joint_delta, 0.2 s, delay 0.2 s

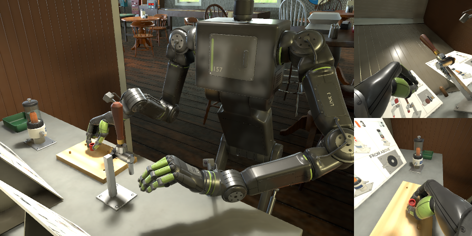R joints 0 15 -2 125 -27 -97 101, 432 -360 902, 58 -2 -82, -5 -100 0, 6, tips 16 32 124, 15 61 125, 7 45 63, -10 43 56, -22 42 50. L joints 43 31 -73 84 -119 -32 170, 565 -14 970, 65 -69 -32, -22 23 -95, 0, tips 15 -41 124, 21 -51 125, 4 -50 125, -12 -51 122, -28 -53 109. Torso joints 458. Base. Camera 979 357 1393, -76 -50 -42, -54 84 -2

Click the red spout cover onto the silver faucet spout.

R556458428514433425488494t500507498i501492498m500500500r500499500l501500500 L500500499499499499501500t501497499i500503499m500500500r500500500l500500500
